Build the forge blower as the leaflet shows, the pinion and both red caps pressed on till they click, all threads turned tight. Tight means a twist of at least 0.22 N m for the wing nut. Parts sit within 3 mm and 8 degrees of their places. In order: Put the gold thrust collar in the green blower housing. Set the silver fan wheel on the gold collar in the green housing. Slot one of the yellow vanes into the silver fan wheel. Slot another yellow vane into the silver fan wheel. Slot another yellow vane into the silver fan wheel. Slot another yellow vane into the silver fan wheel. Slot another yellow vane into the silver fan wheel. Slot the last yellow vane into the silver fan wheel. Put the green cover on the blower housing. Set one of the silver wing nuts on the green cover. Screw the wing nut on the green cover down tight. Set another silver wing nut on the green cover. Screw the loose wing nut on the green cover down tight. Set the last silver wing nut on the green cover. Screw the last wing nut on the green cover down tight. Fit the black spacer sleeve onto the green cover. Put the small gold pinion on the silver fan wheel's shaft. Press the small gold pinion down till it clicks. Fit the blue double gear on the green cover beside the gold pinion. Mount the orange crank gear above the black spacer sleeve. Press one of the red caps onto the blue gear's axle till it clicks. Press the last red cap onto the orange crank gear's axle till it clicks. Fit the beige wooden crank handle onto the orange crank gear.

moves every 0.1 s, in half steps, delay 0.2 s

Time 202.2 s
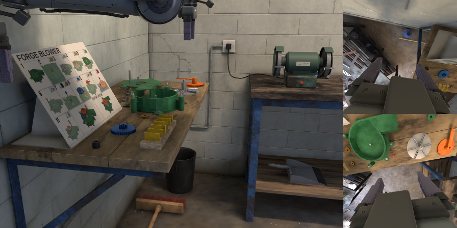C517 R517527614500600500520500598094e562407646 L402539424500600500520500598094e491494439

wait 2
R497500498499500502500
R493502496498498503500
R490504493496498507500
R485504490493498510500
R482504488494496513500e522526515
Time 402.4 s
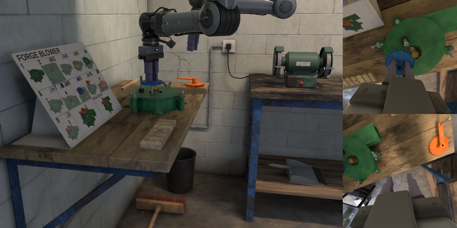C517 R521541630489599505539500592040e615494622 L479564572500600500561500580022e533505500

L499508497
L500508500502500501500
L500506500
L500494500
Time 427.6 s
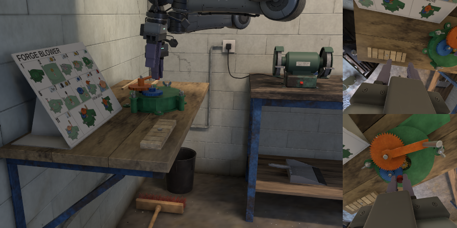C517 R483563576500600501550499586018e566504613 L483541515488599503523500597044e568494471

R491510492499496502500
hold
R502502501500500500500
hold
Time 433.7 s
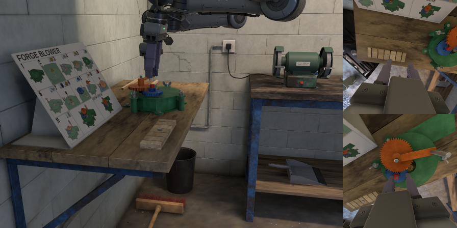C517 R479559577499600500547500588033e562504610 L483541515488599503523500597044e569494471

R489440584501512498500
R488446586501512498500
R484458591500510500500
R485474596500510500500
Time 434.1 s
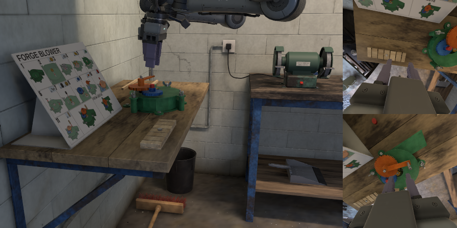C517 R476545595500600500554500584033e562504617 L483541515488599503523500597044e569494471

R485494596501512498500
R486518592501512498500
R488540586500512500500
R489562577500510500500
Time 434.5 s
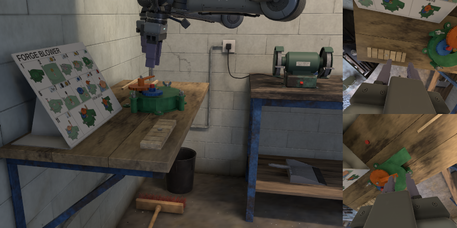C517 R473541616500600500561500579033e561503621 L483541515488599503523500597044e569494471

R491574571502508501500
R490580568502508501500
R491580564502508501500
R490574558502508501500
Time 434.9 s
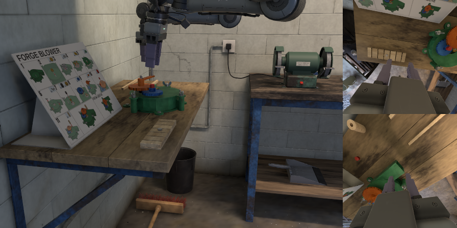C517 R471555633500600500566500575033e559503619 L483541515488599503523500597044e568494471

R491560549502506501500
R494542534502504501500
R497524519
hold
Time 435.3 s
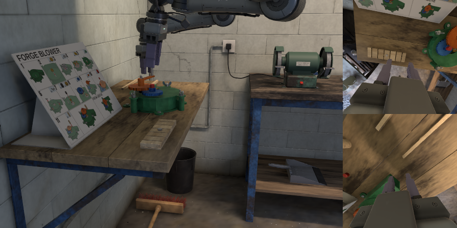C517 R469570645500600500570500571033e554502618 L483541515488599503523500597044e568494471

hold
hold
hold
B501502500
B503507497
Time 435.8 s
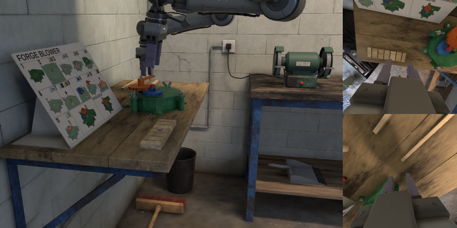C517 R469572647500600501571500571033e552502618 L483541515488599503523500597044e568494471

R498500499 B507517494
B511527490
B516536487
B519544483
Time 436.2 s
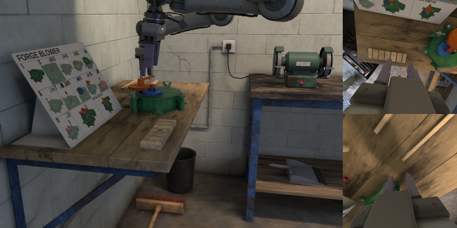C517 R468572645500600501571499570033e551502615 L481541514488599503524499597044e565494468

B522550481
B524555479
B526558478
B526560477
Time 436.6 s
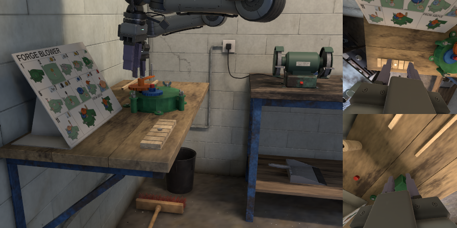C517 R458572635500600501575500567033e540502601 L465541502488599504528500596044e548494453

B526560477
B526559478
B525556479
B523551481
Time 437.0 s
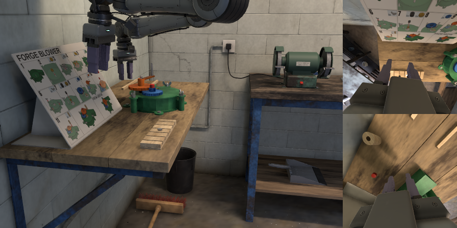C517 R445572620500600501579500561033e524502581 L443541488488599505535500594044e521494433

B520545483
B516537486
B512529489
B508519493
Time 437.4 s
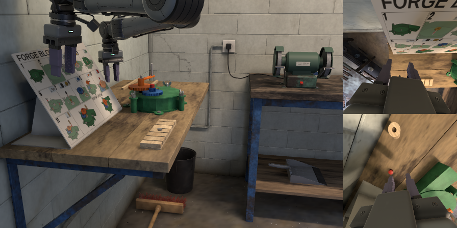C517 R432572609500600501583500556033e509502565 L422541477489599505540500591044e497494418

B504509496
hold
hold
hold
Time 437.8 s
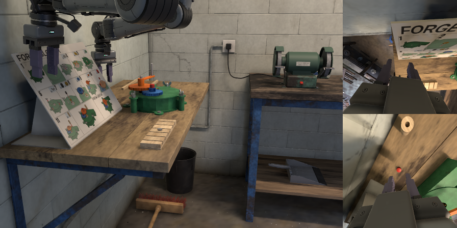C517 R426572605500600501584500554033e503502559 L413541473489599506543500590044e488494412

hold
hold
hold
R499512497
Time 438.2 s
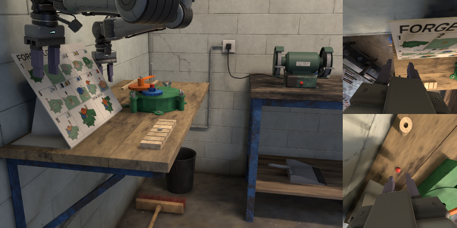C517 R427572605500600501584500554033e503502559 L414541473489599506543500590044e488494412

R498526496
R497542493
R496550492500498500500
R496544492
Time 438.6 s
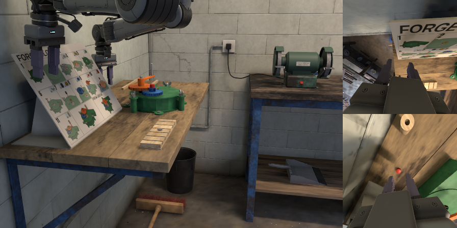C517 R427576605500600501584500554033e502502559 L414541473489599506543500590044e488494412

R496530495
R498516499
hold
hold
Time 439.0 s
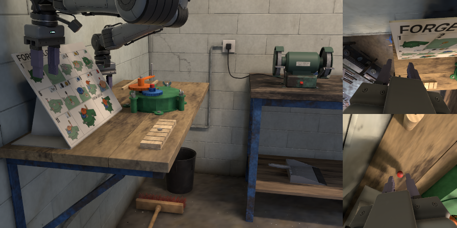C517 R426584603500600500583500555033e499501558 L414541473489599506543500590044e488494412

hold
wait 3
R500508500
R501518498
R501526498
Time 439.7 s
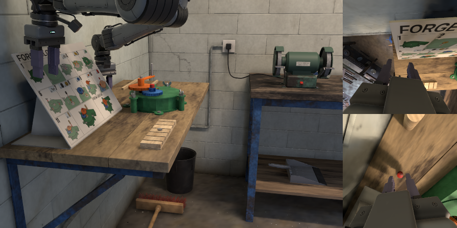C517 R426585603500600501583500555033e499501558 L414541473489599506543500590044e488494412

R501530498
R500524500
R500514500
R500506500
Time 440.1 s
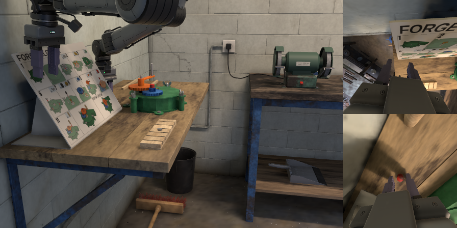C517 R426591603500600500583500555033e497500559 L414541473489599506543500590044e488494412

hold
hold
hold
R500500500500500500467
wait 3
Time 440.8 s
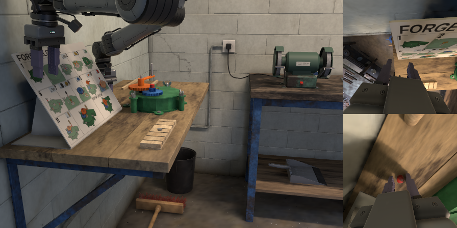C517 R426592603500600501583500555033e496500559 L414541473489599506543500590044e488494412

hold
hold
R500496500
R500488500
R502474501
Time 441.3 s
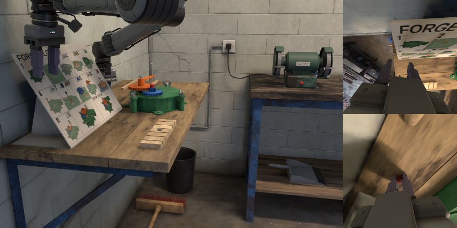C517 R426592603500600501583500555018e496500559 L414541473489599506543500590044e488494412

R502458501
R509444497
R518430491
R529418486
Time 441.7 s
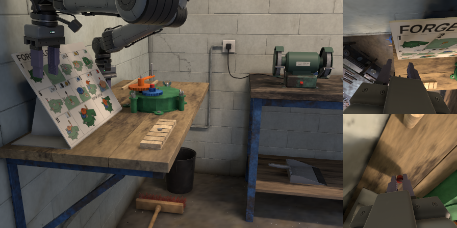C517 R426586603500600501583500555018e498501558 L414541473489599506543500590044e488494412

R537410481
R546414478
R555422472
R566440467
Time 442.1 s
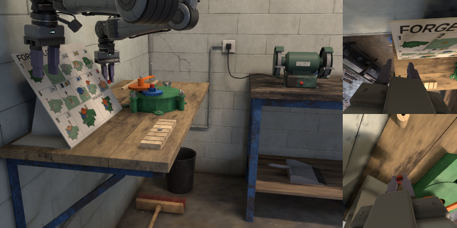C517 R432569600500600501583500555018e510504556 L414541473489599506543500590044e488494412

R577464461
R587484457498500499500
R594496455
R587504457
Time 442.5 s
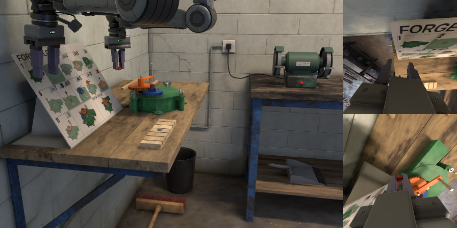C517 R446555593500600501583500555018e527505555 L414541473489599506543500590044e488494412

R570512465
R547516477
R525516488
R511512495
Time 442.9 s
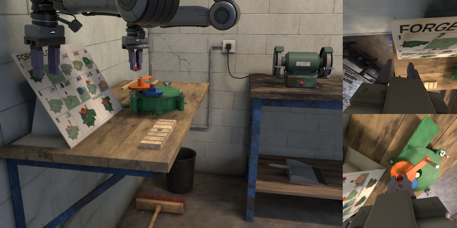C517 R464556584500600500583500555018e545502547 L414541473489599506543500590044e488494412

hold
hold
hold
hold
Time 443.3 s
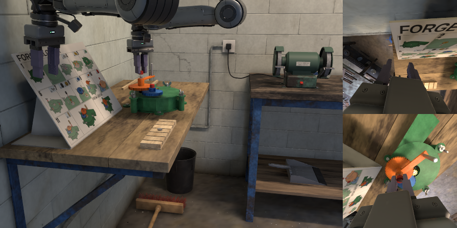C517 R468558582500600500583500555018e548501544 L414541473489599506543500590044e488494412

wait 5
R501502498
R499504497
R499506497499500502500
R498508499
R501510498
R502508501
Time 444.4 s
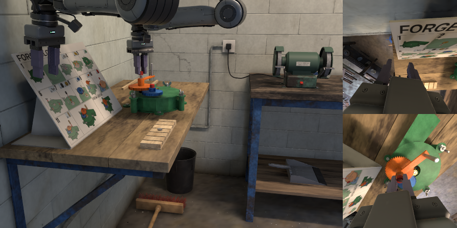C517 R467559582499600500583500555018e548501543 L414541473489599506543500590044e488494412

R502510501
R500510500
R500508500
R500508500
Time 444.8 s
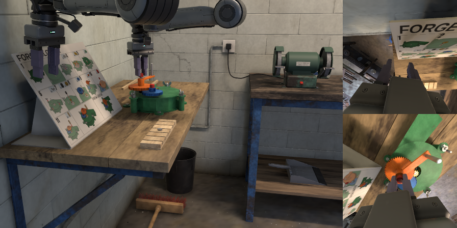C517 R468561582499600500583501555018e548501542 L414541473489599506543500590044e488494412

hold
R500500500
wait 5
R500504500
R500506500
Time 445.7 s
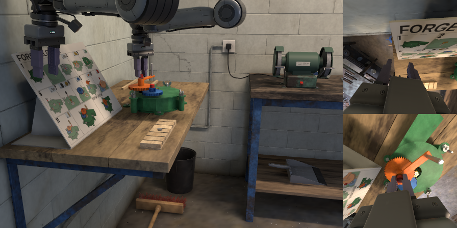C517 R468562582499600500583501555018e547501541 L414541473489599506543500590044e488494412

R500510500
R500514500
R500518500
R501520498
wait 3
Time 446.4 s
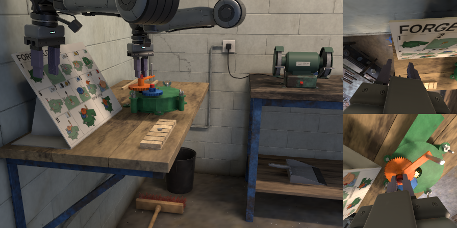C517 R467562582499600500583501555018e547501541 L414541473489599506543500590044e488494412

R500510500
R500506500
R500500500
R500494500
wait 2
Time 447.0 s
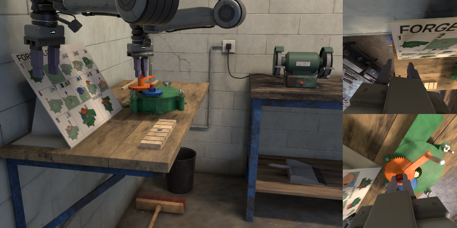C517 R467562582499600500583501555018e547501541 L414541473489599506543500590044e488494412

hold
R500500500
hold
hold
hold
R500500500500500500524
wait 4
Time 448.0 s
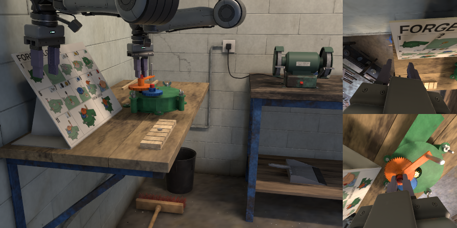C517 R467562582499600500583501555018e547501541 L414541473489599506543500590044e488494412

hold
R500496500
R500486500
R499476502
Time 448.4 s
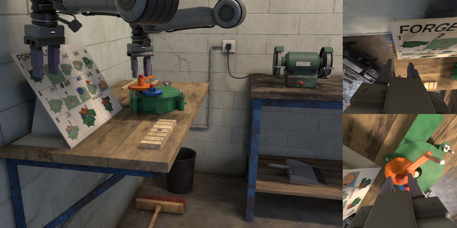C517 R467562582499600500583501555042e547501541 L414541473489599506543500590044e488494412

R493472510500498500500
R481476524502494501500
R462490542503488502500
R447506556505484503500
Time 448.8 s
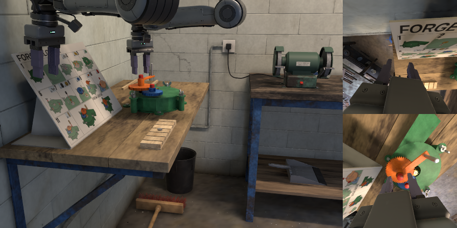C517 R467558583499600500583501556042e548501544 L414541473489599506543500590044e488494412

R436518570507480504500
R431528577508478506500
R427530579507478507500
R427530579507478507500
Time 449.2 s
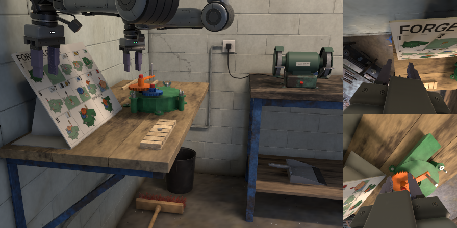C517 R456558595497600503576500565042e536504548 L414541473489599506543500590044e488494412

R427530579507476507500
R429532580507476507500
R427530579506478509500
R428530577506478509500
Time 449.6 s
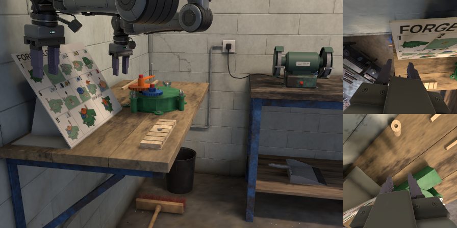C517 R440565612491599507563500577042e517504554 L414541473489599506543500590044e488494412

R434526572504480508500
R448522559505484506500
R465516541504490505500
R480510523502494504500
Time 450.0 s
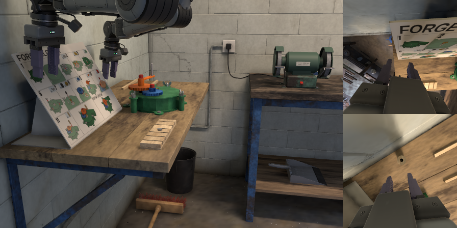C517 R425572628484598508550501587042e500500565 L414541473489599506543500590044e488494412

R490504510
hold
R502500501500500500500
hold
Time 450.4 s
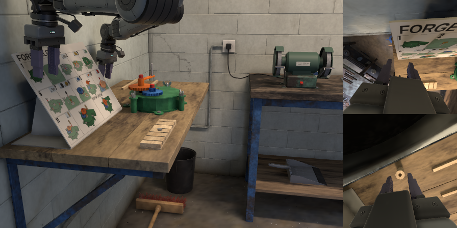C517 R419574635481598509545500589042e495497571 L414541473489599506543500590044e488494412

hold
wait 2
R500508500
R500516500
R500528500501500498500
